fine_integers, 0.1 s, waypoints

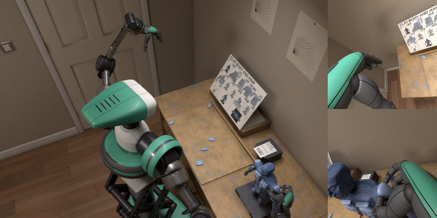R 364 -596 275, 35 82 -45, 92 -40 -3, 18, tips 18 25 106, 17 70 107, 6 45 64, -10 43 56, -22 42 51. L 431 306 629, 0 0 -100, -100 0 0, 96, tips 15 12 123, 21 -106 124, 4 -106 125, -13 -107 122, -28 -104 102. Base. Camera -402 -818 1633, 41 54 -74, 73 -67 -9
36441,-59596,27512,-19025,-12220,-11499,1751,1768,2460,10559,1721,6954,10696,621,4467,6371,-985,4279,5630,-2195,4170,5111,43084,30555,62904,22215,-22208,0,9600,1504,1201,12308,2108,-10567,12423,399,-10620,12530,-1252,-10690,12154,-2812,-10439,10221,0,0,0

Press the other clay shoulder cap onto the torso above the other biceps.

36478,-59492,27369,-19199,-12201,-11428,2374,1634,1939,10635,1625,7241,10694,621,4480,6418,-996,4270,5700,-2162,4173,5102,43089,30555,62883,22222,-22211,-4,9600,1504,1201,12308,2108,-10566,12423,399,-10620,12530,-1252,-10691,12154,-2812,-10438,10221,-2,-11,-7
